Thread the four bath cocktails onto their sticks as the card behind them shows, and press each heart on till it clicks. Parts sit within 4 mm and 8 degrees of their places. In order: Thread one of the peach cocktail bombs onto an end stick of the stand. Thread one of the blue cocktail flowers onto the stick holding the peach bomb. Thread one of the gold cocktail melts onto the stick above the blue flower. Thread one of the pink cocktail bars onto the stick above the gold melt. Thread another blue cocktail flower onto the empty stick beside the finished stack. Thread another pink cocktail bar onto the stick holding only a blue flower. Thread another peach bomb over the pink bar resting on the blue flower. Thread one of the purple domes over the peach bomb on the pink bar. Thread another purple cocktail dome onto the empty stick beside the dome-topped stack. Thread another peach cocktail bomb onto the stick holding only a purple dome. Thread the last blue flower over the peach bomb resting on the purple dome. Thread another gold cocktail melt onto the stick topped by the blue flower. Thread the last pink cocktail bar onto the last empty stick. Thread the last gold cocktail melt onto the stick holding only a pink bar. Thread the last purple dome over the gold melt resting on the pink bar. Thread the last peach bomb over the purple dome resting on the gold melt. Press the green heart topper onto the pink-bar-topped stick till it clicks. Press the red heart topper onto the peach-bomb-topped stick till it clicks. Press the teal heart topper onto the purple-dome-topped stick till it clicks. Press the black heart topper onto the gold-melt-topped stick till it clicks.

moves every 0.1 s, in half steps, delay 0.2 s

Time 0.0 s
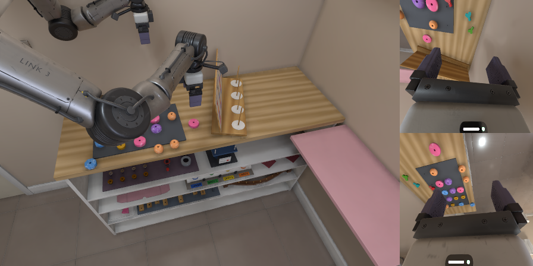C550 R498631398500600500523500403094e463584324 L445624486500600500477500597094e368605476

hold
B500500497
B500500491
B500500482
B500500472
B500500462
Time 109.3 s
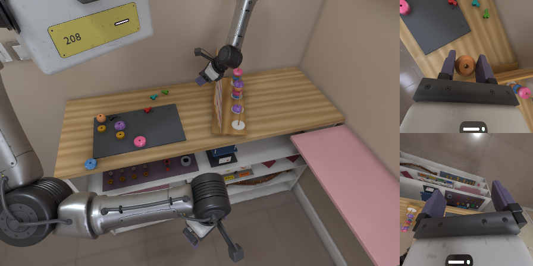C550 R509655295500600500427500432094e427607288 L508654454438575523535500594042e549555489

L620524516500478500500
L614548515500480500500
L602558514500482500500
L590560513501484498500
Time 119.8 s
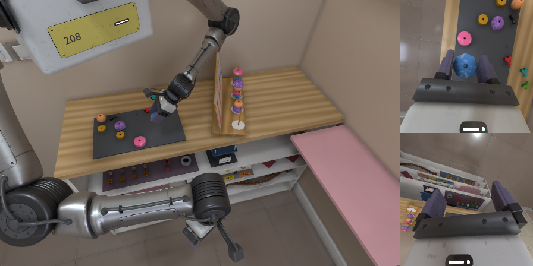C550 R509655295500600500427500432094e427607288 L459671414435574484477500597049e531599481

L611458557500518500500
L611458557500516500500
L610458556500516500500
L610460556500518500500
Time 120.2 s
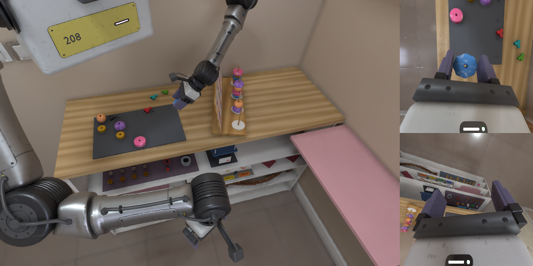C550 R509655295500600500427500432094e427607288 L483662426434574493489500599049e545577485

L610466556500518500500
L613476558502518501500
L613494558502518501500
L613512558500518500500
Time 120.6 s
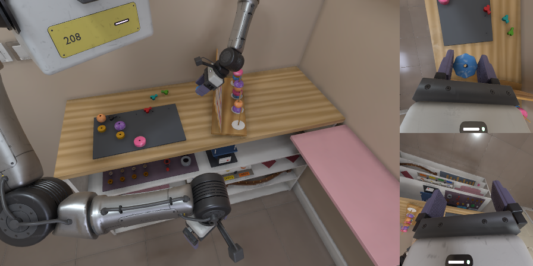C550 R509655295500600500427500432094e427607288 L506654438433575501501500600049e550556488

L610532556500518500500
L606548553500516500500
L599556550500516500500
L589554546501514498500
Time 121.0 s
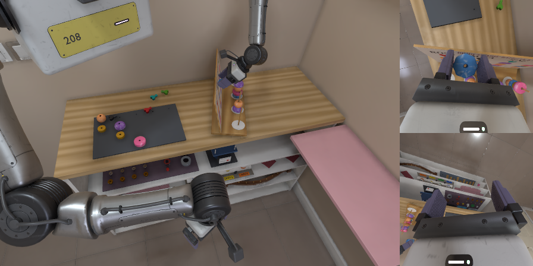C550 R509655295500600500427500432094e427607288 L531655450434574509514500599049e551552488

L565552532501512498500
L540548520
L516532508501504498500
hold
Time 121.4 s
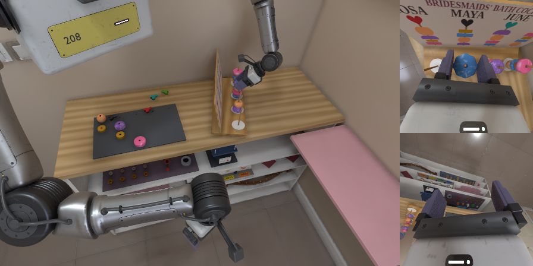C550 R509655295500600500427500432094e427607288 L549666459434574515523500597049e551563485

hold
hold
L499510502
L499518502
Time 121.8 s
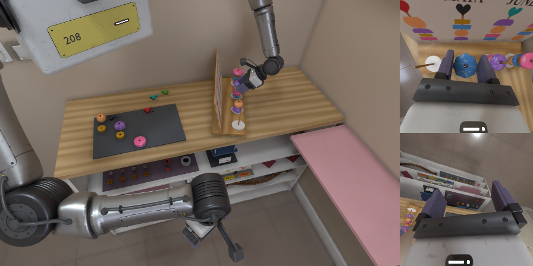C550 R509655295500600500427500432094e427607288 L551670460435574517525500597049e551566484

L499524502
L500526500
L500536500e501528484
L500546500
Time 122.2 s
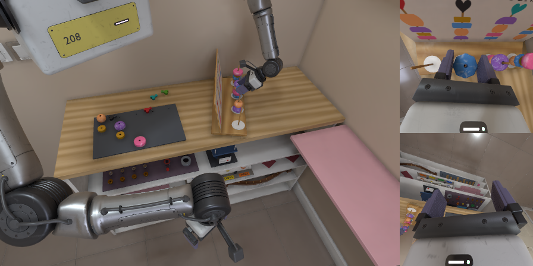C550 R509655295500600500427500432094e427607288 L551673461435574517525500597049e550569483

L501552498
L500552500
L500540500
L500524500498500499513
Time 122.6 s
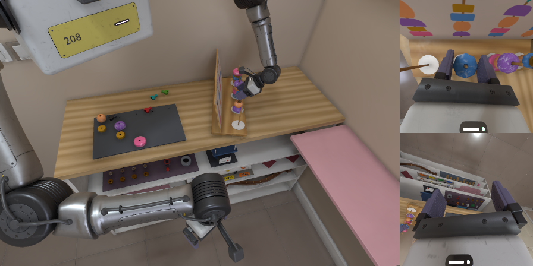C550 R509655295500600500427500432094e427607288 L551682461435574517525500597049e550577479

L502510501
L500504500
hold
hold
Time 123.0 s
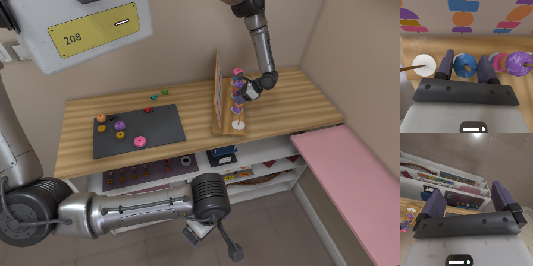C550 R509655295500600500427500432094e427607288 L551688461435574516525501597054e548583477

hold
L514472497
L522444493
L506414487501502498500
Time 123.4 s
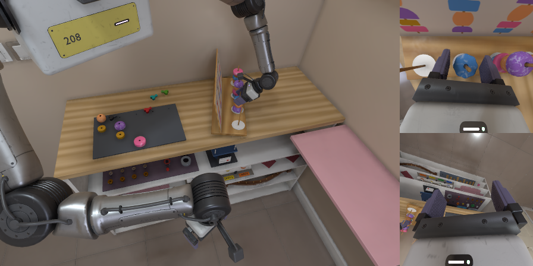C550 R509655295500600500427500432094e427607288 L551688461435574516525500597062e548583477

L472402481500504500500
L434406477502506501500
L407420473501506503489
L391430469499506502500
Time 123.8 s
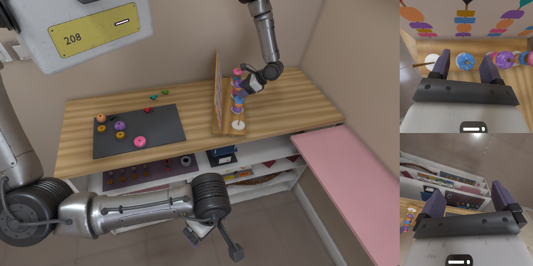C550 R509655295500600500427500432094e427607288 L551672458436575517526500596062e551569482

L385438470499506502500
L383454469499508502500
L377472467501508503500
L373498466502508501500
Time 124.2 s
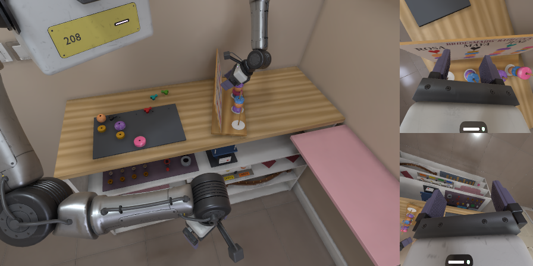C550 R509655295500600500427500432094e427607288 L530657452437575521531500595057e551554487

L376522466500508500500
L378536465499508502500
L378540465499508502500
L380542467500508500500e473608472
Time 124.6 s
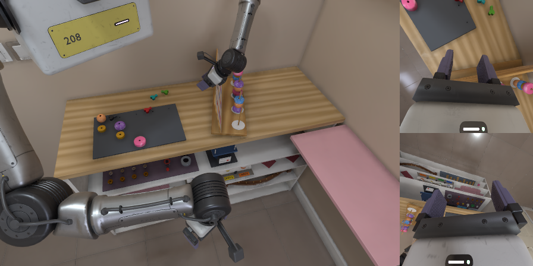C550 R509655295500600500427500432094e427607288 L504655445438575525537499593051e550561487

L382542468500508500500
L382542468500508500500
L381542469500508500500
L380542467500508500500
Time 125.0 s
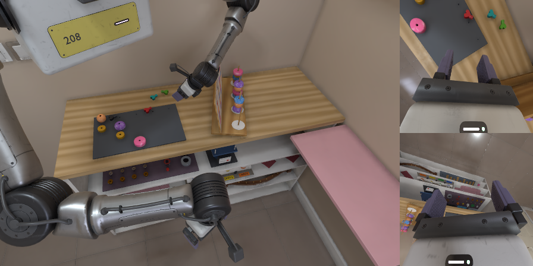C550 R509655295500600500427500432094e427607288 L479664438440574529543500590051e544584481

L380542467500508500500
L383542466500508500500
L382542468500508500500
L382542468499508502500e411576446
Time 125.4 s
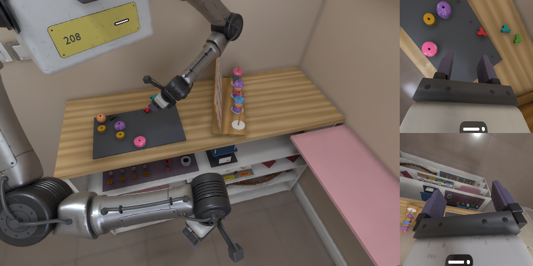C550 R509655295500600500427500432094e427607288 L453673431442574532548500588051e529607473

L382542468499508502500e410566444
L389540468498506499500e407556444
L397538471498506499500
L423538479500506500500
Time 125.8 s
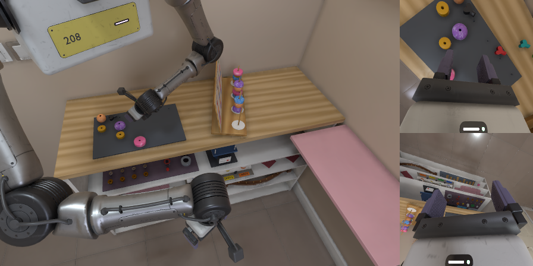C550 R509655295500600500427500432094e427607288 L428683424443574536553500585051e510624462

L451536486
L479522495
L496508499
hold
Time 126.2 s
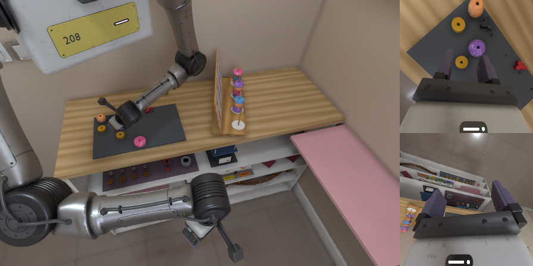C550 R508655294500600500427500432094e427607288 L410691419445574538557500582051e495631453

hold
L500500500
hold
L500514500
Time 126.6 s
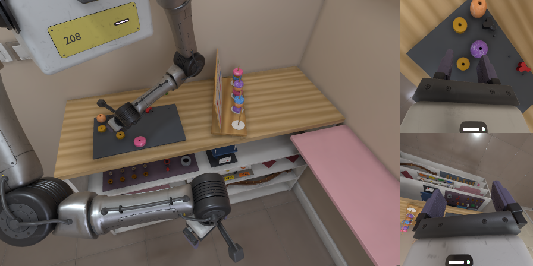C550 R509655295500600500427500432094e427607288 L410692419445574538556500583051e494631452

L499538502
L499554502
L502556501
L503548499
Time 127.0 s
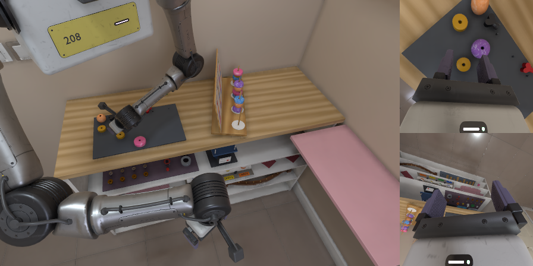C550 R509655295500600500427500432094e427607288 L410697419445574538556500583051e493632451

L501532498
L500518500
hold
hold
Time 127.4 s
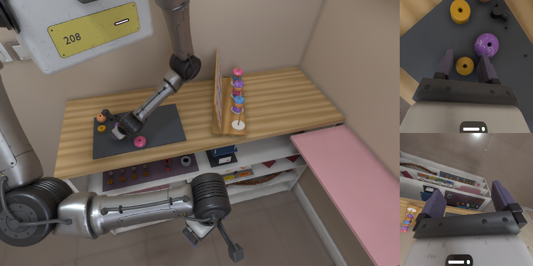C550 R509655295500600500427500432094e427607288 L410706419445574538556500583051e490633449

L500498500500500500484
L500500500
hold
hold
hold
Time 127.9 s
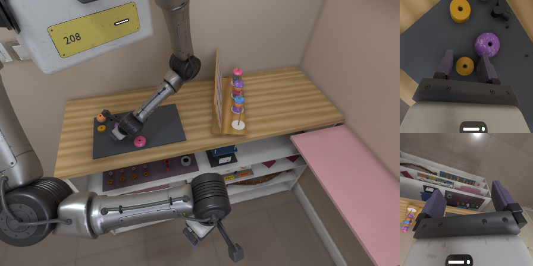C550 R509655295500600500427500432094e427607288 L410706419445574538556500583048e490633449

hold
hold
L500500500500500500497
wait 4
L504470501e517496507
L515440503e534490521
L553430514500494500500e563478543
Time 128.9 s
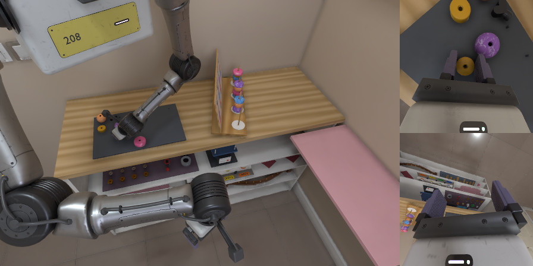C550 R509655295500600500427500432094e427607288 L410706419445574538556500583037e490633449

L587434528500490500500e588462560
L613440536500488500500
L619444535500488500500
L621448536500488500500
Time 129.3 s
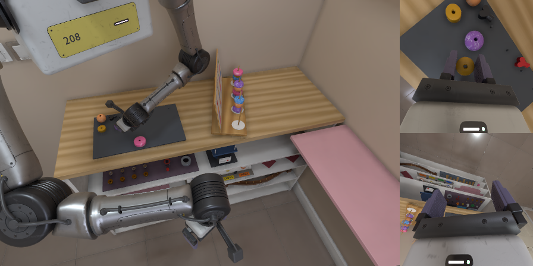C550 R508655295500600500427500432094e427607288 L420693422444574536553500585037e502628457

L621448536502488501500
L621446536502486501500
L620446533500486500500
L622446535500488500500
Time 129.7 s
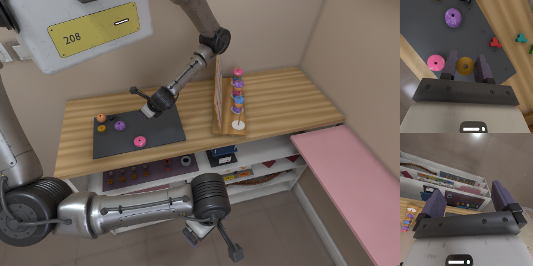C550 R509655295500600500427500432094e427607288 L445682429441574530546500589037e522614470

L623446536500488500500
L621446536500486500500
L619446535500486500500
L619446535500488500500
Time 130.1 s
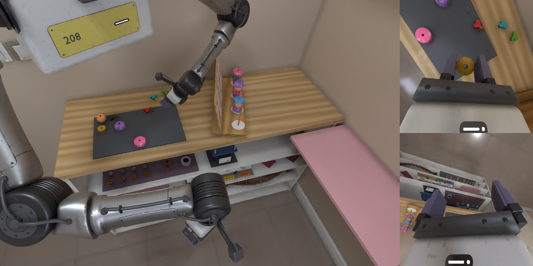C550 R509655295500600500427500432094e427607288 L470670436438574525537500593037e539591481

L619448535500488500500
L621450536502488501500
L622456535502486501500
L624472534500486500500
